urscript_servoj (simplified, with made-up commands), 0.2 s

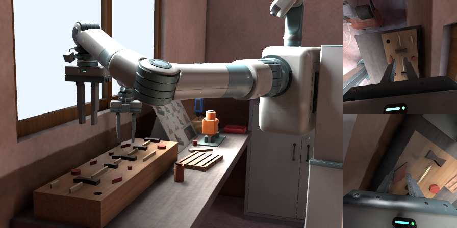R joints 85 -7 -89 50 -95 88 -70, 709 107 113, 0 0 -100, -81 -59 0, 47. L joints 88 77 -68 100 93 -110 -53, 504 561 286, 0 0 -100, 97 25 0, 30. Torso joints 690. Base. Camera -374 1515 528, 51 -84 -17, -85 -52 2
right: servoj([1.4863, -0.1138, -1.5554, 0.8677, -1.6500, 1.5294, -1.2176])
right: rq_move(161)
left: servoj([1.5364, 1.3477, -1.1878, 1.7379, 1.6211, -1.9125, -0.9202])
left: rq_move(196)
set_torso([0.690])
set_base([0.000, 0.000, 0.0000])

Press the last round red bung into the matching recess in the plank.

right: servoj([1.5460, -0.0523, -1.5270, 0.9612, -1.6155, 1.5887, -1.1613])
right: rq_move(185)
left: servoj([1.5367, 1.3475, -1.1876, 1.7393, 1.6213, -1.9129, -0.9187])
set_base([0.000, 0.000, 0.0005])
